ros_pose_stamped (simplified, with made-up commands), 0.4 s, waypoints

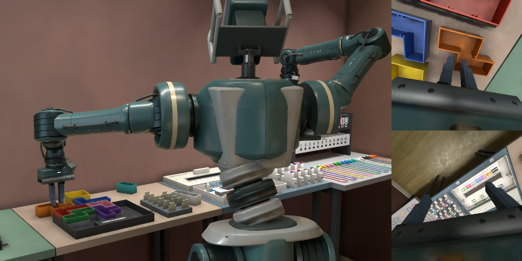R 385 -288 317, 0 0 -100, 0 100 0, 110. L 435 528 39, -1 0 -100, -41 91 0, 16. Base. Camera -1175 444 516, 96 -24 -15, -24 -97 0
right_pose: {position: {x: 0.3850, y: -0.2876, z: 0.3166}, orientation: {x: 0.000, y: -1.000, z: 0.000, w: 0.000}}
right_gripper: {position: 0.1100}
left_pose: {position: {x: 0.4355, y: 0.5279, z: 0.0395}, orientation: {x: 0.212, y: -0.977, z: 0.000, w: 0.003}}
left_gripper: {position: 0.0160}
base: {forward: 0.0000, left: 0.0000, turn_left: 0.000}

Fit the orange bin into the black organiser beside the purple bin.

left_pose: {position: {x: 0.4361, y: 0.5269, z: 0.0367}, orientation: {x: 0.212, y: -0.977, z: -0.004, w: 0.003}}
left_gripper: {position: 0.0000}
